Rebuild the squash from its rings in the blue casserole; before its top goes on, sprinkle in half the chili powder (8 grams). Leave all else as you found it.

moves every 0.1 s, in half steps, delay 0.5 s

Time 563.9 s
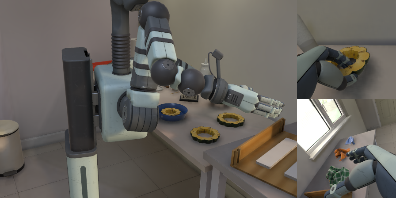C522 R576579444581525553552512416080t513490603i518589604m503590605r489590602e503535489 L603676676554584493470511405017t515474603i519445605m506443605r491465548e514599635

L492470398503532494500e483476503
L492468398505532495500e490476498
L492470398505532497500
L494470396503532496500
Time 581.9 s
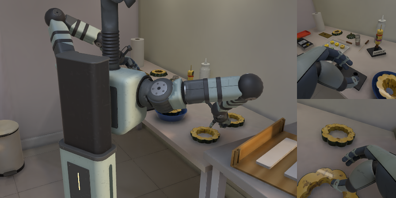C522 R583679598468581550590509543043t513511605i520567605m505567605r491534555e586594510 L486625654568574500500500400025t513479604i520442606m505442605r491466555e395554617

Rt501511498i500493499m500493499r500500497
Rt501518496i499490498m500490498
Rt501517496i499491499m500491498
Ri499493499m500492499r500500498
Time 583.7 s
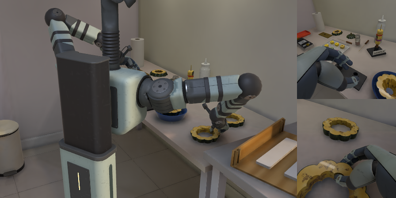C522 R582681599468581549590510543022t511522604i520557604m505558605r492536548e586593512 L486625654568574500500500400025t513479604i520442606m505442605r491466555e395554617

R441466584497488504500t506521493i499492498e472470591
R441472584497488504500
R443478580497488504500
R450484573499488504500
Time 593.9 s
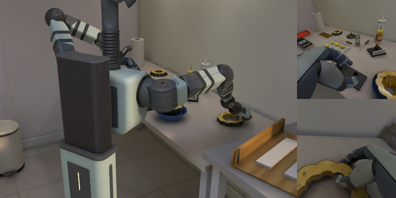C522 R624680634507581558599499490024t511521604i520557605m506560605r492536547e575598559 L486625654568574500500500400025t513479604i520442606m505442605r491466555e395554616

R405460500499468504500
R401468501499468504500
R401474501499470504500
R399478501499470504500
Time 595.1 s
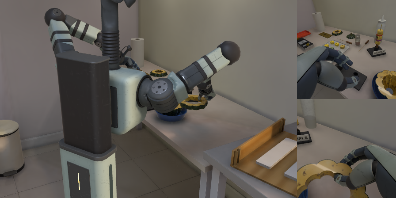C522 R569656635468581550587504549024t513522604i520558605m505560605r492536547e575574545 L486625654568574500500500400025t513479604i520442606m505442605r491466555e395554617

R500498498
hold
R498496500
R495498507498500500500
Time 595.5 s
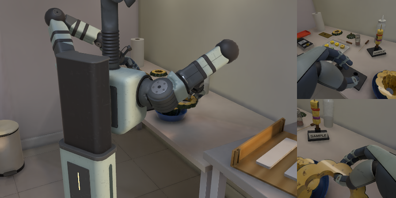C522 R557655635461581545580505559024t513522604i520558605m505560605r492536547e574573546 L486625654568574500500500400025t513479604i520442606m505442605r491466555e395554617

R489500519
R478502535498498500500
R470502550498496500500
R467502560496496499500
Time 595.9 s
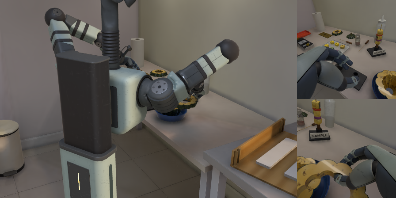C522 R557655635461580545580506559024t513522604i520558605m505560605r492536547e574573546 L486625654568574500500500400025t513479604i520442606m505442605r491466555e395554617

R465504559496498499500
R465506557498496500500
R470510552498496500500
R478520539498498500500
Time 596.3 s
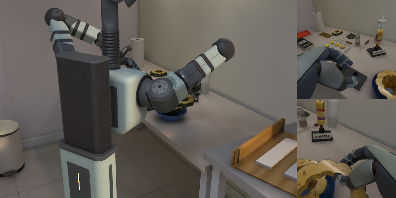C522 R553656643461581543579506561024t513522604i520558605m505560605r492536547e569574554 L486625654568574500500500400025t513479604i520442606m505442605r491466555e395554617

R484528526
R492530513
R497526504500500500500
R500522498
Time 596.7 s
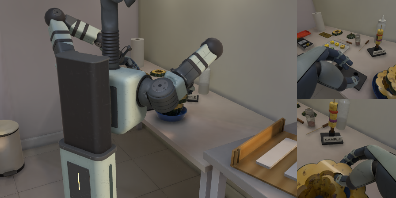C522 R546658656461583540578507563024t513522604i520558605m505560605r492536547e561576566 L486625654568574500500500400025t513479604i520442606m505442605r491466555e395554617

R501518496
hold
hold
R500498498
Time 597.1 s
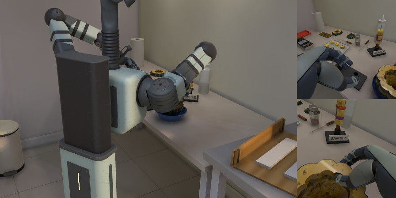C522 R543664661461583539578507563024t513522604i520558605m505560605r492536547e558581571 L486625654568574500500500400025t513479604i520442606m505442605r491466555e395554617

hold
Rt503515496i499495499m500493498
Rt501505499i500498500m500497499
Rt500499500i500501500m500501500
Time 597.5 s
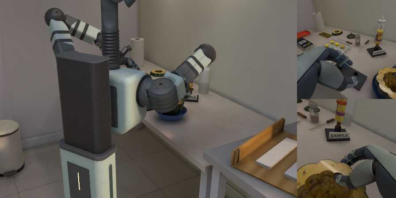C522 R543667661461583540578506563024t513522604i520558605m505560605r492536547e558583572 L486625654568574500500500400025t513479604i520442606m505442605r491466555e395554617

hold
Ri500501500m500501500
R500500498t500499500i500501500m500501500
Rt500498500i500503500m500503500
Rt500493500i500505500m500505500r500499502
Rt500494500i500505500r500499504
Rt500496500i500503500m500502500r500499504
R501496496m500499500r500499505
R500488498r500499505
R500476498
R501464496
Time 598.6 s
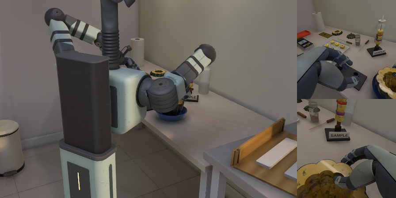C522 R543667661461583539578507563032t513518605i520562605m505564605r492536547e558583572 L486625654568574500500500400025t513479604i520442606m505442605r491466555e395554617

R503454492500500498500t500498500i500502500m500502500r500500501
R513452482503502496500t500496500i500504500m500504500
R525456469505504497500
R535460459507506497500
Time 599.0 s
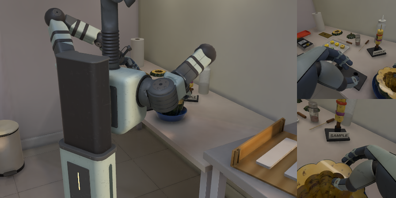C522 R543666661461583539578507563038t513514605i520565605m505565605r492534553e558583572 L486625654568574500500500400025t513479604i520442606m505442605r491466555e395554617

R537466455507508497500t500499500e529482454
R530476464505506497500
R520484477502504498500
R508492489
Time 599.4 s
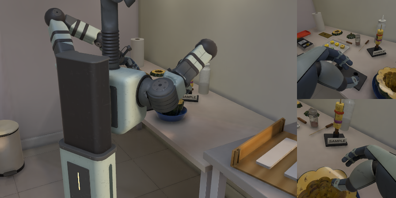C522 R545657659462583540578505562041t513512605i520566605m505566605r492534555e559577568 L486625654568574500500500400025t513479604i520442606m505442605r491466555e395554617

hold
hold
hold
hold
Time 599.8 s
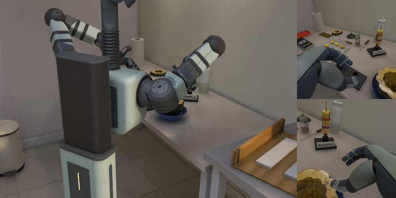C522 R553650650466582546581501558046t513510605i520568605m505569605r492534555e565571558 L486625654568574500500500400025t513479604i520442606m505442605r491466555e395554616

hold
R500498498
R503498496
hold
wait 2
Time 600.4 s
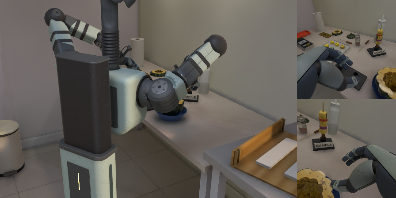C522 R553650650467582546582501558046t513510605i520568605m505569605r492534555e565571558 L486625654568574500500500400025t513479604i520442606m505442605r491466555e395554616

B501501500
B503504500
B506508500
R498500502 B509513500
B513518500
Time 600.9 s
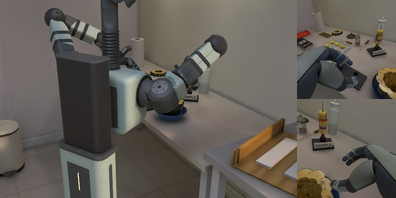C522 R553649649467582546582501558046t513510605i520568605m505569605r492534555e565571557 L486625654568574500500500400025t513479604i520442606m505442605r491466555e395554616

B516522500
B519525500
B522529501
B524533501
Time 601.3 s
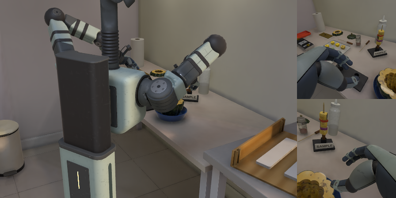C522 R552649653466582546582501558046t513510605i520568605m505569605r492534555e563571561 L485624657568574500500500400025t513479604i520442605m505442605r491466555e394554620

B527537500
B529540500
B532543500
B534546500
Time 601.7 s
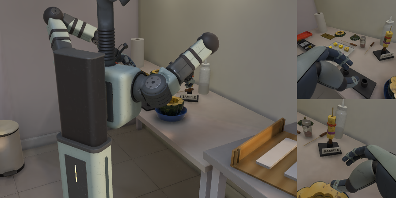C522 R547650666466582546581501558046t513510605i520568605m505569605r492534555e558571574 L479625670568574500500500400025t513479604i520442606m505442605r491466555e388554633

B536549501
B537551501
B538553500
B540555500
